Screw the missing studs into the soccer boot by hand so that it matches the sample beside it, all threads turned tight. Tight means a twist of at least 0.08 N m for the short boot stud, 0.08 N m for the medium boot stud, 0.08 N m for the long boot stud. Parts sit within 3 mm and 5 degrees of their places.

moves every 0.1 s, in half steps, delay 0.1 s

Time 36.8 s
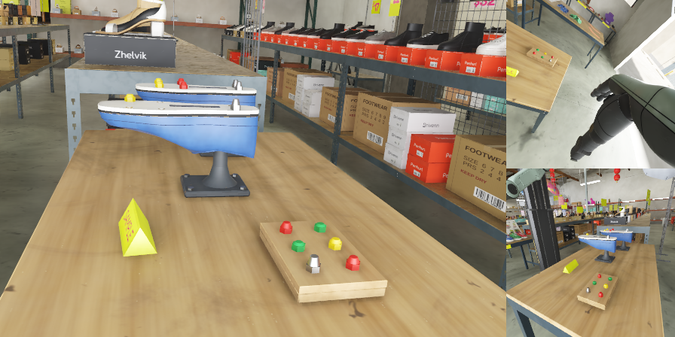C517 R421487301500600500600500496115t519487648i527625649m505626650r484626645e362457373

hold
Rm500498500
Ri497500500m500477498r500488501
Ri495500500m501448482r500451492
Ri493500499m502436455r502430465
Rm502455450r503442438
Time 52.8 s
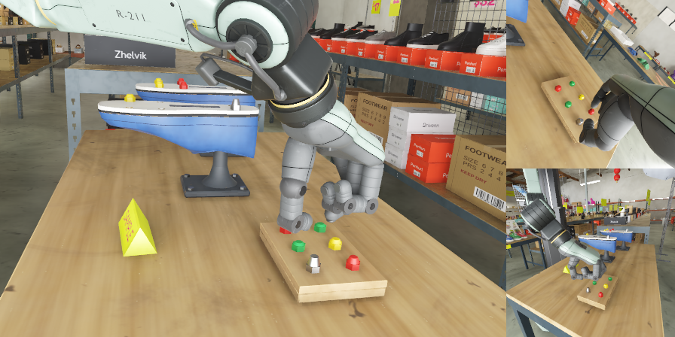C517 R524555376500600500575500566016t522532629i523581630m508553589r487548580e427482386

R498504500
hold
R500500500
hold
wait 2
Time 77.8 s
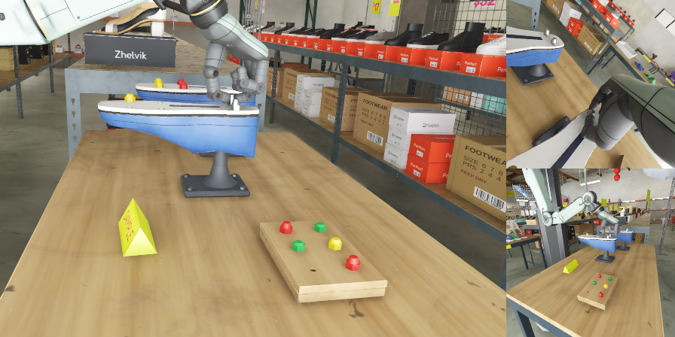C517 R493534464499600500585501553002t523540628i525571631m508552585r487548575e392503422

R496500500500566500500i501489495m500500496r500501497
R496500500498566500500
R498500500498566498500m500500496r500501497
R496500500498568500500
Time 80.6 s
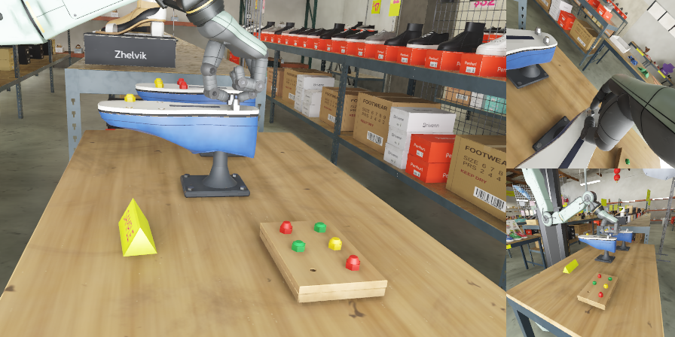C517 R493534465500600500583500555008t522537628i523576631m508552589r487548579e392503422

R500500502500428502500
R500500502502428502500
R502498500502450502500
hold
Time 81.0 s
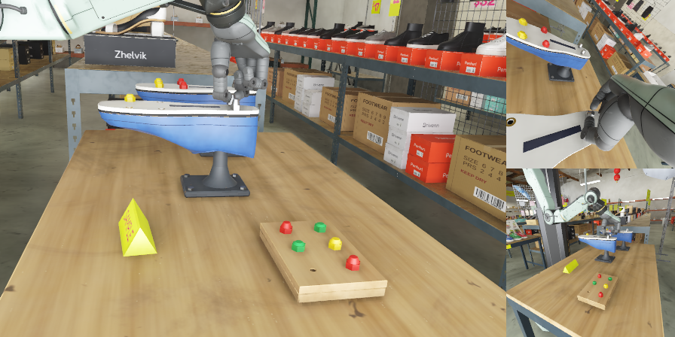C517 R493534465500600500542500591008t522537628i524576631m508553589r487548580e403500421

hold
R498500500500500500500
hold
Ri500499500
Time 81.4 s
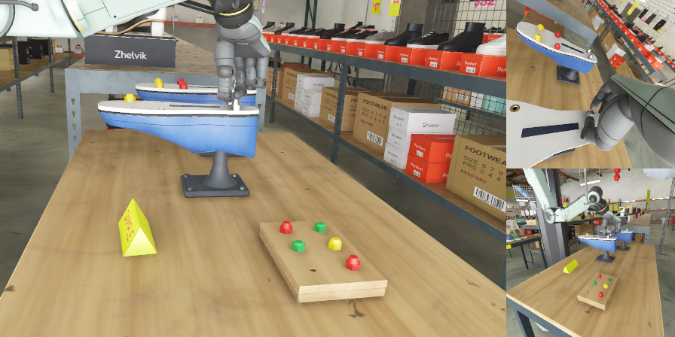C517 R493533465500600500534500594008t522537628i524575631m508553589r487548580e406498421

R500504500t500504500i501495500
R498506500498502500500
R498504500498504500500i501495500
R498502500500506500500t500497501i500499500
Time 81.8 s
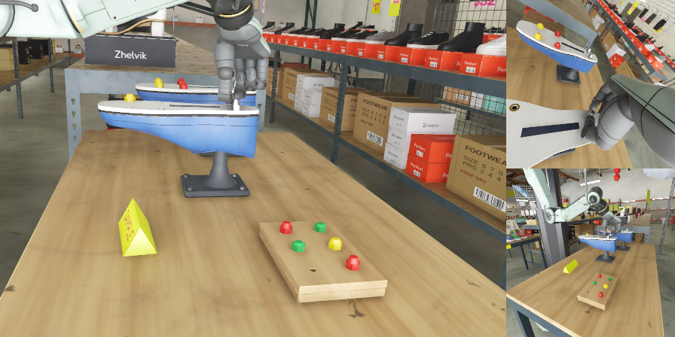C517 R493534465500600500535500594004t522539628i524572631m508553589r487548580e406499421

R498502500500528500500t500500499i500497498r500500499
R498502498500558500500t500502499i500496498m500500497r500501497
R498500496500570500500t501505498i501495498m500500496r500500496
R498500496500570498500i501494498r500500496
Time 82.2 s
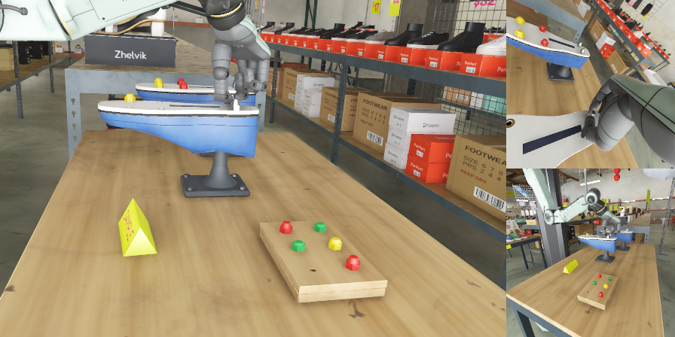C517 R493534465499600500556501583004t522539628i524571630m508553588r487548578e400501421

R498500498500568498500t501505498m500500496r500500497
R498502498500566498500i501493497m500500496r500501497
R496502498498566500500t500505498i501492496m500500496r500501497
R496502498498566500500t500506498m500500497r500501497
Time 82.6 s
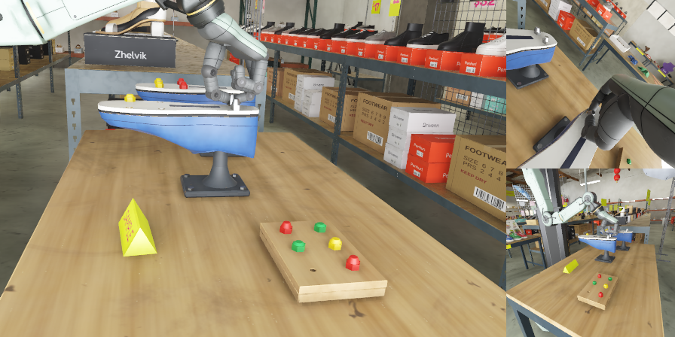C517 R493534465500600500590500544003t523540628i524571631m508553583r487549574e390504422

R496502500500566500500i502491496m500501497
R496502500500568500500t501507497i502491495r500501498
R496502500498568500500t501508497i502490495m500500498r500501498
R496502500498570500500i502489494m500500498r500501498
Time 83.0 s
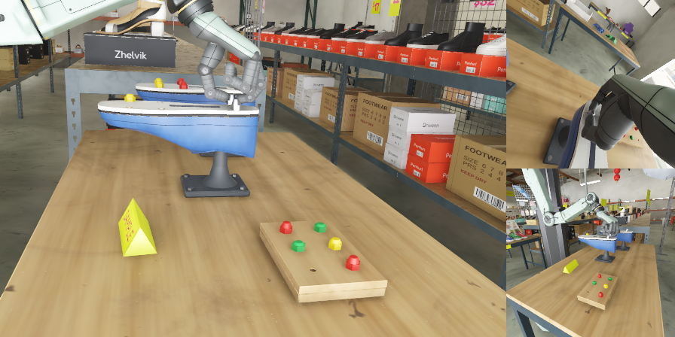C517 R493534464499600501600501494003t522540628i524571631m508554579r487550571e389504425

R496502500498574500500r500501498
R496502502498578500500
R496502502498570500500
R498500502498540500500
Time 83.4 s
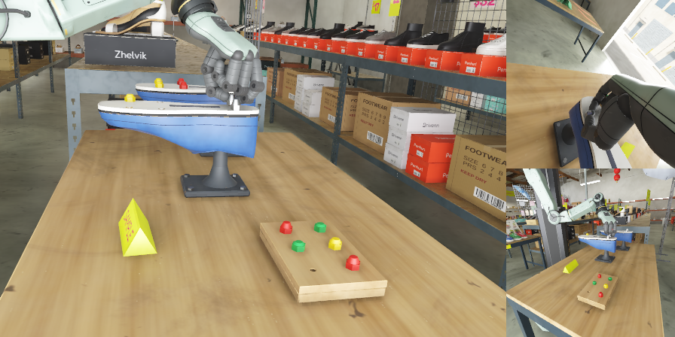C517 R492534464500600500581500442003t523540628i524571631m508554577r487551568e395501433

hold
hold
R500498500i502490494m500500499
R500496500500492502500t500503499i501495498
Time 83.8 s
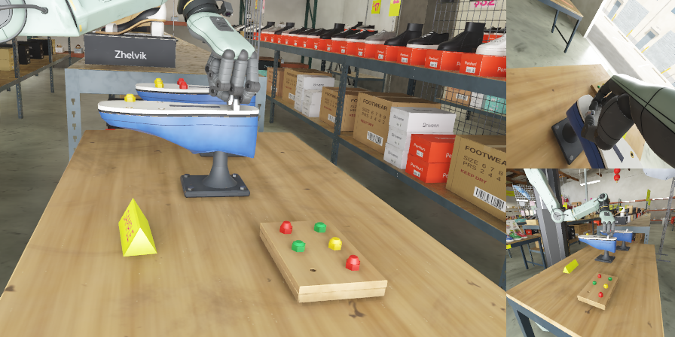C517 R492534464500600499570499428003t523540628i524571631m508554577r487552568e398499437

R502496500500464500500t500499500i499500500m500500501
R502496500502434500500i500501500m500500501
R500498500502424500500i500502500
R502500498500426500500t500498500i500502500
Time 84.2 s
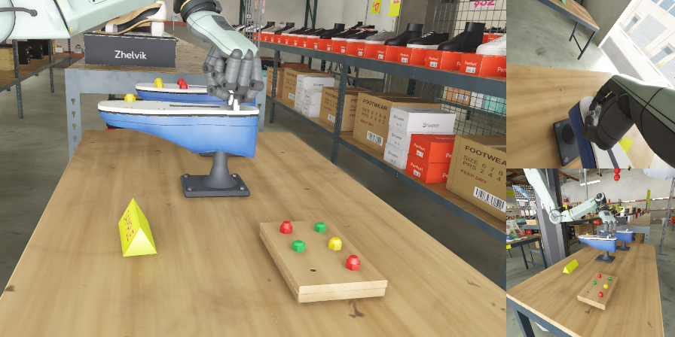C517 R492534464499600500586500450004t523539628i524571631m508554577r487552568e394501432

R502500500500428500500t500497500i500502500
R502500500502430498500t500498500i500503500
R502500500502434498500i500503499m500499504r500498504
R502500500502436500500m500500507r500499506
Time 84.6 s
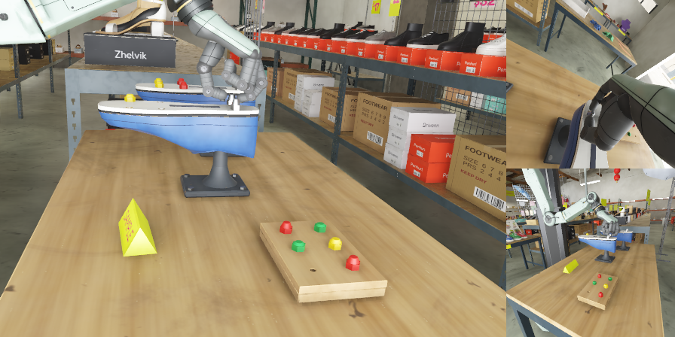C517 R493534464500600499600500503008t523537628i524574631m508554577r487552568e389504425

R502500498502454500500t499500501i499501500m500500507r500499506
Rm499500507r500499506
Rm499499505r500498505
R498500502500500500500m500499504r500499504
